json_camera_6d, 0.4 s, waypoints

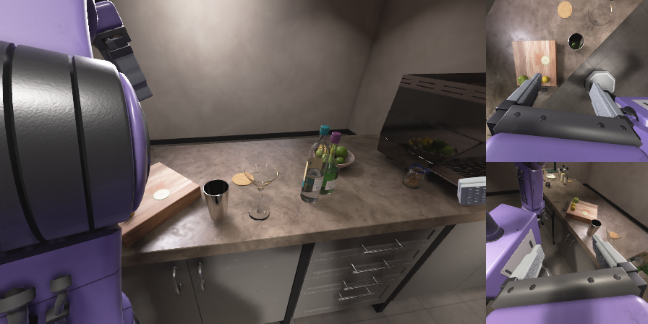R 192 64 138, -78 18 60, 30 -73 61, 94. L -213 -150 373, 12 67 73, 65 50 -57, 94. Camera 552, 0 -85 -52
{"right": {"position": [0.192, 0.064, 0.138], "rotation": [-0.546, -0.658, -0.519, 0.298, -0.732, 0.613], "gripper": 0.094}, "left": {"position": [-0.213, -0.150, 0.373], "rotation": [0.748, -0.548, 0.375, 0.652, 0.501, -0.569], "gripper": 0.094}}

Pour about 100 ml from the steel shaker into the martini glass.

{"right": {"position": [0.192, 0.064, 0.138], "rotation": [-0.546, -0.658, -0.519, 0.298, -0.732, 0.613], "gripper": 0.094}, "left": {"position": [-0.210, -0.147, 0.386], "rotation": [0.759, -0.554, 0.341, 0.631, 0.500, -0.593], "gripper": 0.094}}
